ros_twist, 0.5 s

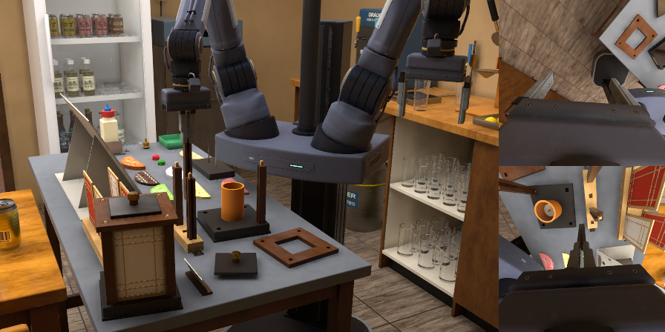R 406 -135 232, 0 -1 -100, 80 -60 1, 6. L 320 422 338, 0 0 -100, 0 -100 0, 110. Base. Camera 1488 630 584, -84 -46 -31, -48 88 1

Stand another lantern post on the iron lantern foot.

right_twist: {linear: {x: -0.056, y: 0.047, z: -0.032}, angular: {x: 0.00, y: -0.01, z: -0.07}}
right_gripper: {position: 0.000}
left_twist: {linear: {x: 0.000, y: 0.001, z: 0.000}, angular: {x: 0.00, y: 0.00, z: 0.00}}
left_gripper: {position: 0.110}
cmd_vel: {linear: {x: 0.000, y: 0.000}, angular: {z: 0.000}}
